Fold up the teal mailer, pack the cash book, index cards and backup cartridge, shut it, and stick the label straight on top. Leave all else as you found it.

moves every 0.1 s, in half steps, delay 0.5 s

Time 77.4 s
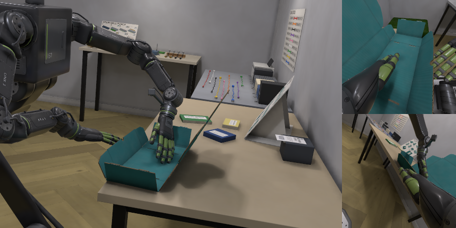C515 R456636578523595519575470559030t556604574i527643597m504654601r483645598l461620589e407585481 L500630596446584495462481590030t556396574i527356597m504347602r477351592l460378585e479553675

R536522487493502509500r496500500l500499500e532484508 Lr496513514
Rr495499500l501499501 L493512505508500510500
R506510492498504505500l500501498 Lr500514516
Rr493500499 Lr501514517
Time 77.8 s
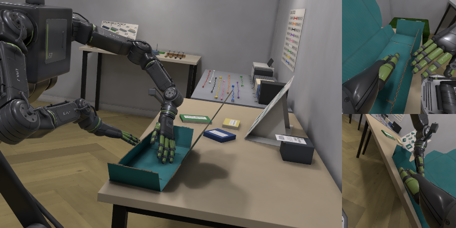C515 R471632575515598511578481559030t556604574i527643597m504654601r485644599l461621588e421580483 L500630596447585495461481590030t556396574i527356597m504347602r474351590l460378585e479553675

R504510492r492499500l498502496 Lr503515518
Rr491499501l498502496 Lr504516519
Rr490500500l498502496 Lr504519521
Rr489498502l498502496 L487514505r504519520
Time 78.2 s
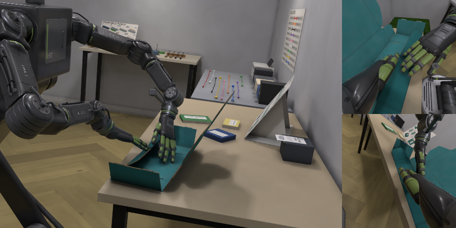C515 R478635573511599507578487561030t556604574i527643597m504654601r489645597l461621588e427577484 L501630596447585495460480590030t556396574i527356597m504347602r472350589l460378585e479553674

Rr488499501l498502496 Lr505521520
R504508492498504507500r488499501l498502495 L485514505r503521519
R503508490r487499501l498502494 L482514504r503520518 B501502498
R500508489498502507500r486498502l498503494 L480516503510502509500r501519516 B502505495
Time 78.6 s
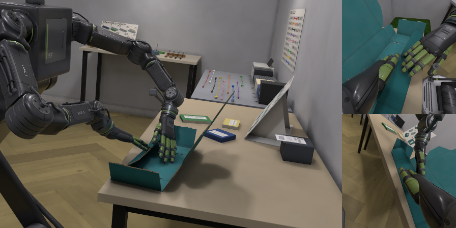C515 R478635573511599507578487561030t556604574i527643597m504654601r489646595l461622587e427577484 L501630596447585494459480589030t556396574i527356597m504347602r475351592l460378585e479553675

R498506488r486497503l498502494 L478516504 B504507493
R498506488498502507500r485496504l500500499 L474516505508500512500 B505508492
R497508486498502507500r485494506l502497505 L473516503r499517515 B506510490
R495506485500502506500r485494505l502498505 L471514502510500509500 B506511488
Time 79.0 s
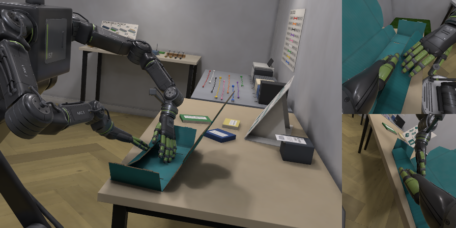C515 R477635573511599507578487561030t556604574i527643597m504654601r487647594l460623586e427577484 L501629596447585494459481589030t556396574i527356597m504347602r482355598l460378585e479553675

R492508484498502507500r484495504 L469514502510498509500r497516514 B507512487
R491508482498500507500 L466514501 B507513487
R491508482r484495504 L468514501508500510500r496515513 B507514487
R493508481498502507500r485494504 L468514501508498510500 B507513487
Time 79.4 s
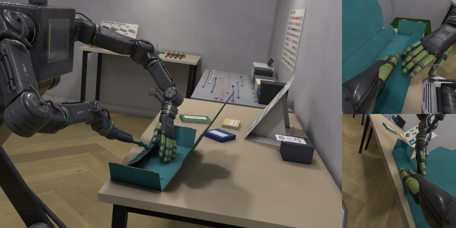C515 R477635573511599507578487562030t556604574i527643597m504654601r485647595l459625580e426576484 L501629596447585494459481589030t556396574i527356597m504347602r485357599l460378585e482552677

R492508484498502507500r486494504 L469514502510498509500r496514512 B507512487
R494508483498502507500 L471514502510498509500 B507512488
R493510481 L471514502r496514512 B506511489
R496510482498504507500r487493505 L476514504508500510500e506496487 B505509491
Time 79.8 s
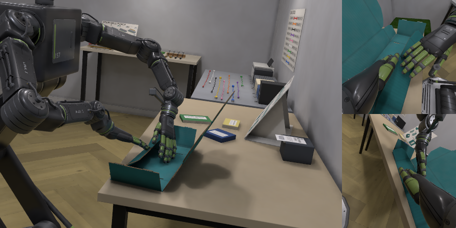C515 R477635574511599508577487562030t556604574i527643597m504654601r483646596l460623585e424574486 L501629596447585494459481589030t556396574i527356597m504347602r484357599l460378585e488551680

R498510484498504507500 L478514504510500509500r496513512e505498485 B504508492
R499508485 L480512503r495514512e504500488 B503506494
R502510487497506510500 Le503500490 B502503496
Rr488493505 L487514505r495513512
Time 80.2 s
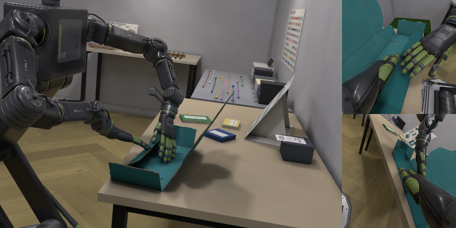C515 R477635574511599508577486562030t556604574i527643597m504654601r482646596l460623585e421573487 L501629596447585494459481589030t556396574i527356597m504347602r484357599l460378585e495550683

Lr495513512
R504510488r488492506
Rr488494505 Lr495513512
hold
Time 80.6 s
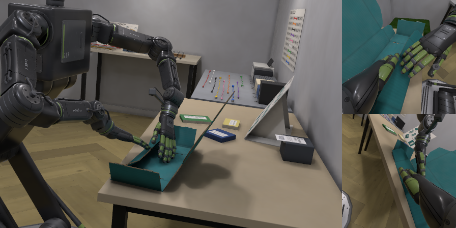C515 R477635574512599508577486562030t556604574i527643597m504654601r481645597l460623585e419572489 L501630596447585494460481590030t556396574i527356597m504347602r483356598l460378585e500548683

Rr489494505
Rr489492507 Lr495513511
hold
Rr490492507
Rr490492508
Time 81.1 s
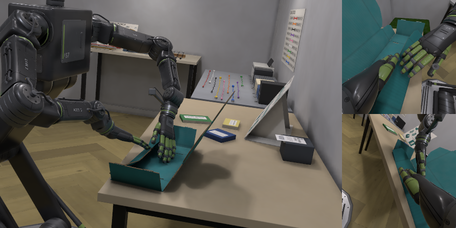C515 R477635574511599507577487562030t556604574i527643597m504654601r481645596l460623585e420572489 L501630596447585494460481590030t556396574i527356597m504347602r483355598l460378585e501548683

R497498499502500499500 L502500499500500500500
R480488503507506495500 Lr496514512
R458482502511514494500 L498502501r497509508
R441492500510512492500r495496503 Lr497506505
R433506496510506492500r498497502 Lr497504504
R433516492508502493500r500499501 Lr498504504
R440518485504502494500r503499501 L494504502r498503503
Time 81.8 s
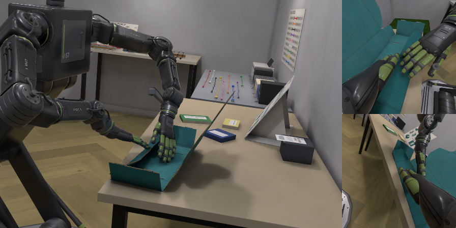C515 R477634574513599508576485563030t556604574i527643597m504654601r479644599l460623585e419572488 L501629596449586493459483590030t556396574i527356597m504347602r481359601l460378585e500548684

R459502479502508487500r506506494 L494496502r499504504
R475486471501516478500r507507494 L494484500r499502502
R484478465501520474500r508507493 L496464499r500501501
R486476460499520473500 L498446501r501497497
